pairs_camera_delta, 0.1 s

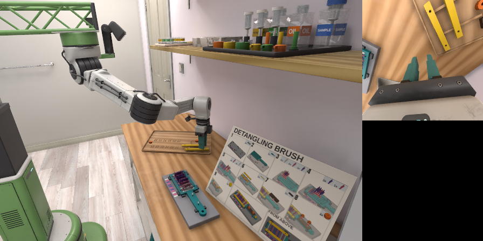R 113 129 1073, 4 92 38, 42 -36 83, 24. Base. Camera 620, -4 -92 -38

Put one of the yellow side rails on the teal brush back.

position x=+16 y=-21 z=+50 rotation rx=+0.1 ry=-7.8 rz=-3.4 | base forward=+0 left=+0 turn_left=+0.0
